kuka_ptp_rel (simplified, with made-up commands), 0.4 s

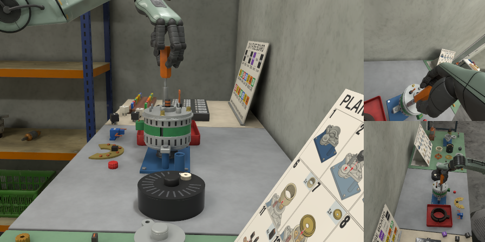R joints 1 21 95 -38 -106 67, 623 -129 256, 0 0 -100, 14 -99 0, 34, tips 19 30 148, 30 83 150, 8 83 150, -13 48 80. Torso joints 817. Base. Camera 238 -950 323, 45 86 -25, 89 -46 2

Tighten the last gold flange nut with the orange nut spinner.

PTP_REL {A1 1.34, A2 -3.18, A3 5.00, A4 3.73, A5 5.57, A6 -10.85}
GRIP(33.9)
